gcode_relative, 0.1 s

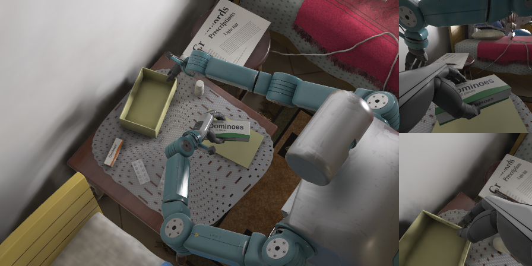R 825 -138 64, 33 51 -80, 27 -86 -44, 3, tips 15 37 124, 21 52 126, 4 57 124. L 562 -76 85, -46 -45 -76, -57 81 -14, 54, tips 16 -12 124, 21 -82 125, 4 -81 125. Camera 268 572 1766, 19 -33 -93, -80 -59 4

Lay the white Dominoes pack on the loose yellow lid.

T1 G91 G1 X0.0 Y-0.1 Z0.0 A0.0 B0.0 C0.0 S0.0
T2 G91 G1 X-2.8 Y-3.2 Z-10.7 A0.0 B0.0 C-0.6 S39.6
